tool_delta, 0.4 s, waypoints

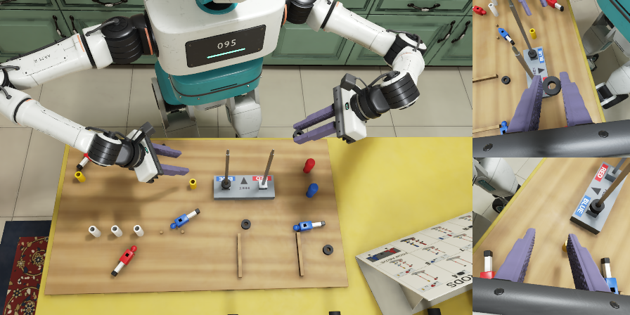R -113 987 450, 56 79 25, 42 -1 -91, 48. L 198 829 466, -63 77 3, 4 -1 100, 27. Base. Camera 1103, 4 90 43, 100 -5 0

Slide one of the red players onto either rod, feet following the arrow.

R457434484511501487500 L569456504502499499474 B500500500
